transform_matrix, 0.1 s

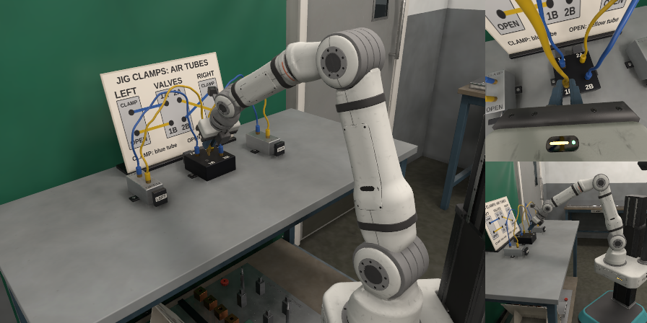R 438 -487 115, 34 -57 -75, -86 -52 0, 12. Base. Camera 348 659 598, -1 -90 -43, -100 2 -3
matrix: 0.388 -0.857 0.340 0.438 -0.643 -0.515 -0.567 -0.487 0.661 0.001 -0.751 0.115; gripper: 0.012
base: 0.000 0.000 0.000

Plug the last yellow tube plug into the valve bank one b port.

matrix: 0.378 -0.859 0.345 0.445 -0.637 -0.512 -0.576 -0.496 0.672 -0.002 -0.741 0.108; gripper: 0.000
